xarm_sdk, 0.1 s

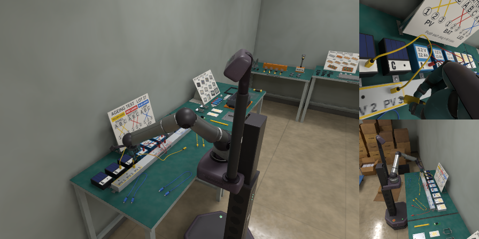R 529 252 146, -11 -12 -99, 74 -68 0, 0, tips 16 37 125, 16 59 126, 7 45 64, -10 43 57, -22 42 52. Base. Camera -328 1086 1040, 47 -75 -47, -85 -53 0
arm.set_servo_cartesian([528.9, 251.6, 146.5, 179.8, 9.5, 47.4])
arm.set_gripper_position(2)
arm.move_thumb(15.7, 36.9, 124.6)
arm.move_index(15.5, 59.2, 126.1)
arm.move_middle(6.5, 45.0, 64.0)
arm.move_ring(-10.2, 42.7, 57.0)
arm.move_little(-21.9, 41.6, 51.8)
base.move(0.0, 0.0, 0.0)

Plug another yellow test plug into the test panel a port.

arm.set_servo_cartesian([560.7, 311.2, 145.9, 180.0, 16.0, 65.4])
arm.set_gripper_position(0)
arm.move_thumb(17.3, 49.4, 120.0)
arm.move_index(17.5, 46.2, 121.6)
arm.move_middle(6.5, 45.0, 63.0)
arm.move_ring(-10.2, 42.8, 55.7)
arm.move_little(-21.4, 41.5, 51.4)
base.move(0.0, -0.1, 0.0)
